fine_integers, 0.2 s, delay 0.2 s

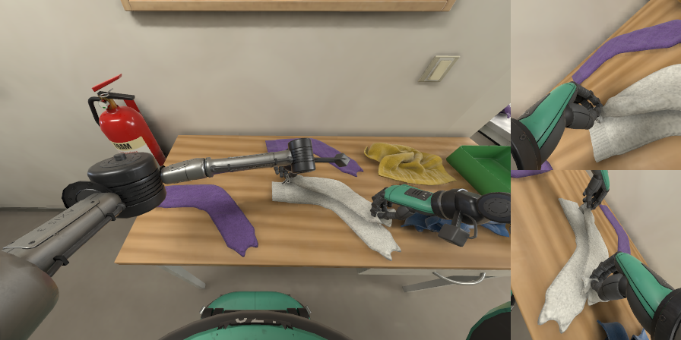R 346 -354 870, 0 -1 -100, 86 51 0, 0, tips 15 47 121, 21 58 126, 3 56 125, -12 51 122, -27 53 110. L 489 -117 866, -1 0 -100, -100 4 1, 0, tips 18 -53 119, 24 -61 126, 3 -54 124, -12 -52 121, -28 -54 109. Base. Head 0 43. Camera 127 0 1316, 66 0 -75, 0 -100 0
34563,-35428,86973,15512,27236,-155,0,1482,4740,12119,2132,5816,12613,307,5611,12475,-1225,5055,12187,-2720,5273,10957,48925,-11748,86609,21735,-22619,-138,0,1802,-5332,11863,2419,-6089,12635,333,-5421,12373,-1207,-5203,12146,-2807,-5379,10905,0,0,0,-14,7509

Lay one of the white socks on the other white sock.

31954,-33565,85578,15518,27247,-158,0,2035,7761,10218,1932,3255,11388,471,4575,11956,-1225,5041,12184,-2755,5310,10958,46317,-9940,85120,21728,-22605,-181,0,2064,-7634,10241,1953,-3526,11458,438,-4578,11953,-1208,-5197,12148,-2799,-5375,10906,16,7,0,-9,7507
